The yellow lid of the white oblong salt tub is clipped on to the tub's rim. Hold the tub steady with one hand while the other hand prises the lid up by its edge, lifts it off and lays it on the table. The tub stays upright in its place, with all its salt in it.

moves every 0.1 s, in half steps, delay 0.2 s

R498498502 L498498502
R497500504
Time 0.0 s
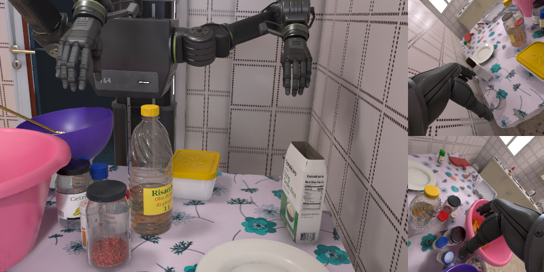C517 R449529434500600500492500400081t513490603i518589604m503590605r489590602l476588586e384474495 L553537481500600500508500600081t513510603i518411604m503410605r489410602l476412586e565497578

hold
Re501494496 Le500492500
hold
Re501486494 L497500504e500480500
R498500502e504484493 Le500476500
Re504478493 Le500468500
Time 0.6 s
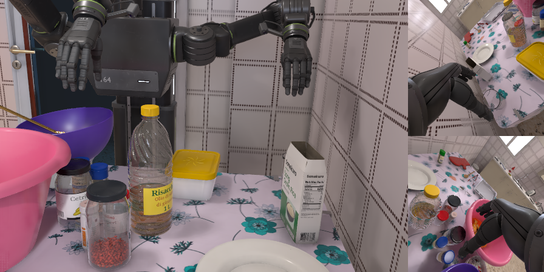C517 R449529435500600500492500400081t513490603i518589604m503590605r489590602l476588586e384473494 L553537481500600500508500600081t513510603i518411604m503410605r489410602l476412586e565496578

Re504476491 Le500464498
Re502474488 L500500502e503462496
Re502472488 Le503458496
Re505470487 Le503454495
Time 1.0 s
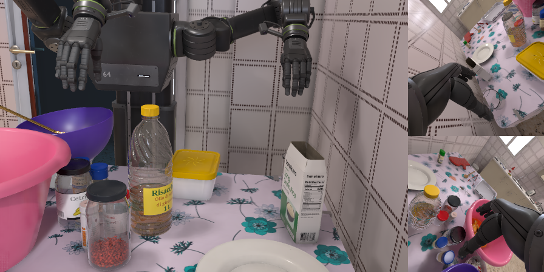C517 R449529434500600500492500400081t513490603i518589604m503590605r489590602l476588586e384470493 L553537481500600500508500600081t513510603i518411604m503410605r489410602l476412586e565492579

Re505468487 Le504450493
Re507466485 Le504448491
Re507466485 Le506446489
Re507466485 Le507446487
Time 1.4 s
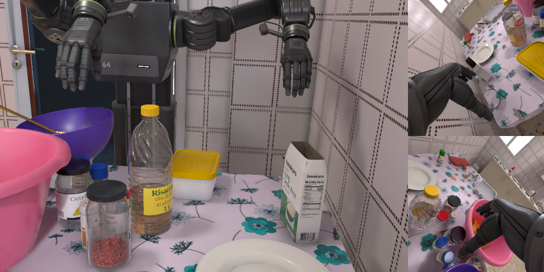C517 R449529434500600500492500400081t513490603i518589604m503590605r489590602l476588586e384466492 L554538481500600500508500600081t513510603i518411604m503410605r489410602l476412586e565485578

Re509468486 Le507446485
Re509470486 Le507450485
Re509472486 Le507452485
Re509472486 Le509456484
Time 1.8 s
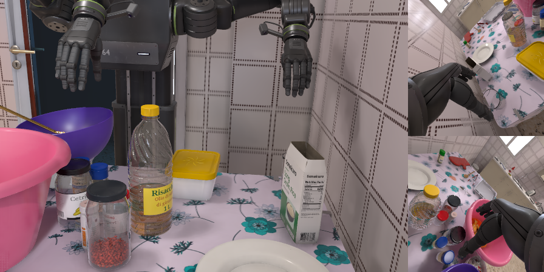C517 R449529434500600500492500400081t513490603i518589604m503590605r489590602l476588586e385460489 L554538481500600500508500600081t513510603i518411604m503410605r489410602l476412586e566476576

Re509472486 Le510454482
Re509472486 Le510456480
Re511474486 Le510458480
Re511476486 Le510462480
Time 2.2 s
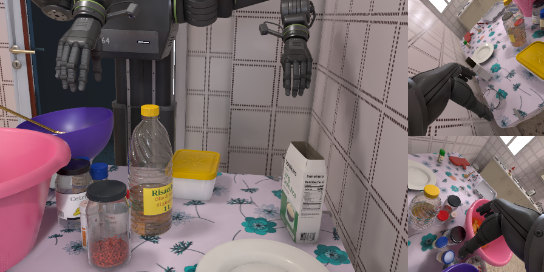C517 R449529434500600500492500400081t513490603i518589604m503590605r489590602l476588586e386455487 L554538481500600500508500600081t513510603i518411604m503410605r489410602l476412586e567469574

Re511476486 Le512464480
Re511476486 L497496504e512466480
Re511476486 Le512466480
Re513476486 Le512468480
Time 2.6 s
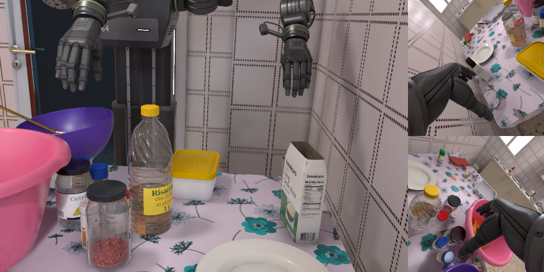C517 R449529434500600500492500400081t513490603i518589604m503590605r489590602l476588586e388451485 L554538481500600500508500600081t513510603i518411604m503410605r489410602l476412586e569462571

Re513478488 Le512472480
Re510482490 Le510478482
Re508486491 Le509482486
Re507488493 Le507486487
